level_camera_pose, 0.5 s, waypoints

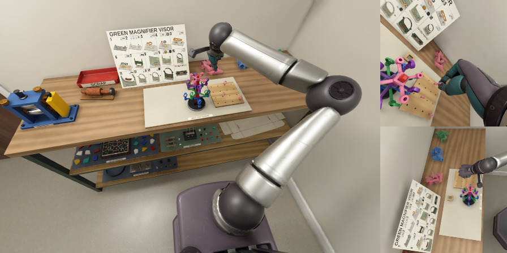R 117 440 652, 27 96 9, -20 -4 98, 0, tips 15 38 125, 18 47 124, 6 44 63, -10 41 57, -22 42 51. Base. Camera 642, 0 82 57, 100 0 0
R529610413527596509480496598000t500500500i500500500m500500500r500500500l500500500 B500500500

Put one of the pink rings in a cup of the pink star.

R503600403527596511480495598000t502513496i501492497m500501500r499501499
